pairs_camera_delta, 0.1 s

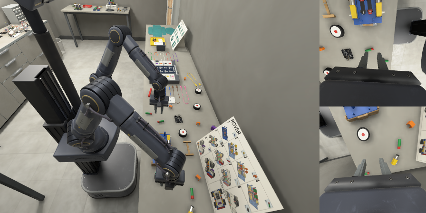R 35 341 644, -5 70 71, 99 11 -4, 40. L -7 32 941, -4 70 71, -99 -10 5, 26. Base. Camera 853, 4 -70 -71

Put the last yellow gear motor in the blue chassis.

R: position x=+42 y=+30 z=-15 rotation rx=-0.3 ry=+5.6 rz=+5.0 | L: position x=-23 y=-42 z=+27 rotation rx=-0.1 ry=+2.1 rz=+2.2 | base forward=+0 left=+0 turn_left=+0.0
